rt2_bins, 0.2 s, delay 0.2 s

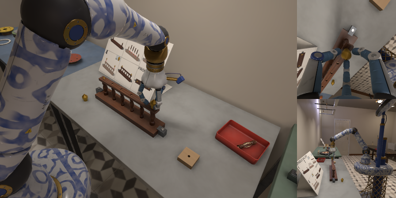R 534 12 145, 0 -1 -100, -100 -10 0, 33, tips 0 -24 147, 21 12 147, -21 12 147. Base. Camera 128 -358 616, 55 54 -64, 72 -70 3

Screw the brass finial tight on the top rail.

0 128 128 128 128 128 132 219 128 128 128 126 126 128 129 127 128 128 128 128
